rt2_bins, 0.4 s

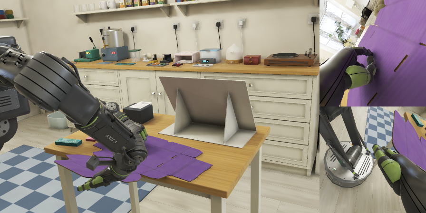R 157 -403 823, -23 -3 -97, 0 100 -3, 30, tips 55 104 74, 27 145 95, 4 153 102, -18 145 97, -40 121 88. L 505 -134 793, 26 -35 -90, 15 94 -32, 0, tips 33 -78 94, 28 -111 121, 5 -40 64, -10 -38 59, -22 -38 54. Base. Camera -177 -1097 1335, 61 74 -29, 75 -66 -8

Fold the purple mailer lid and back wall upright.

0 139 132 188 115 127 112 175 128 128 128 128 128 128 128 128 128 128 128 128 128 128 128 128 128 128 128 128 128 255 128 128 128 128 129 128 128 128 128 128 128 128 128 128 128 128 128 128
